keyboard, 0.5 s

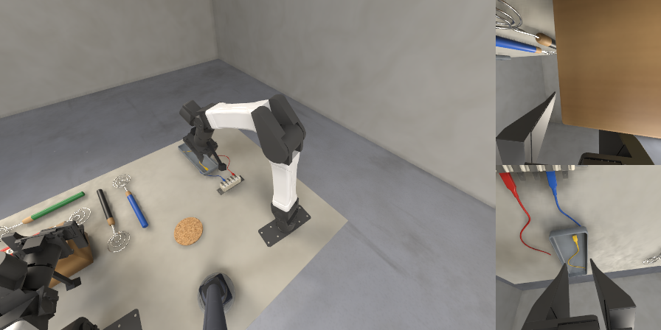R -176 551 510, -37 88 29, -66 -3 -75, 40. L -528 525 196, -42 20 89, -90 -23 -38, 75. Camera 642, 0 76 65, 100 0 0

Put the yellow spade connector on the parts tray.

R> d6 r32 s5 i1 j2
